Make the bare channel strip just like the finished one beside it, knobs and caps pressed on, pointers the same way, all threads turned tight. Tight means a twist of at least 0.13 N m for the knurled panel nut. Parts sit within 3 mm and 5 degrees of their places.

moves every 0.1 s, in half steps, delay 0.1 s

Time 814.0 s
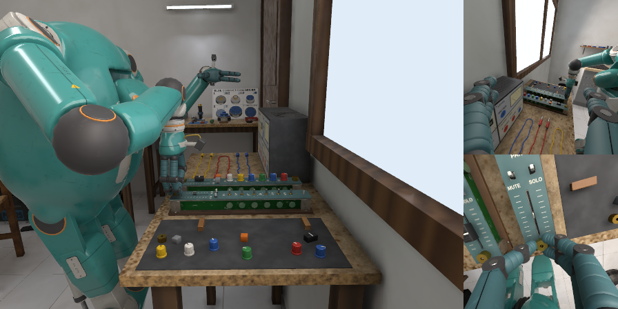C515 R463565416500600500462500408006t500486645i512509646m488510646e453519343 L487496526529508404404495471126t500575645i512426647m488426647e420543565

R499502498500618500500e499500498
R499502498500618500500t500510496e497504499
R499502498500616500500e499500498
R499502498500616500500
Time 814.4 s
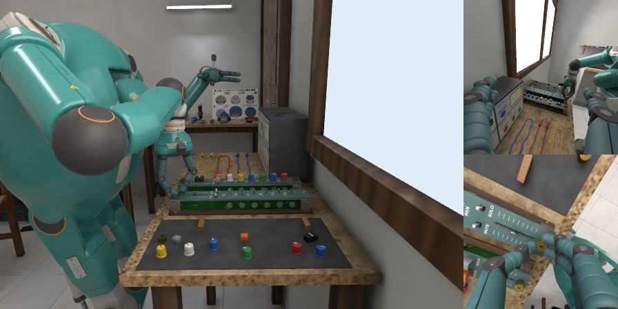C515 R463565416500600500408499461006t500486645i512509646m488510646e453519343 L487496526529507404404495471126t500575645i512426647m488426647e420543565

R499500498499614498500e497502499
R499502498499612498500e497502499
R499502498502612499500e498498496
R499502498502614499500t500508497i500496498m500493498e496504497
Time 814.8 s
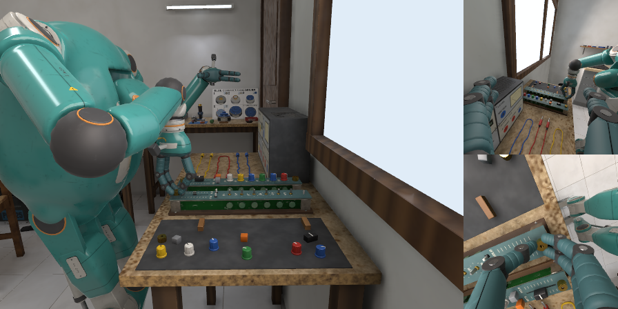C515 R463565416500600499415500552006t500487645i512509646m488510647e452520343 L487495526529508404404495471126t500575645i512426647m488426647e420543565

R499502498500614500500t500509496m500493497
R499500498500586500500i500495498m500492497
R499502498500540500500
hold
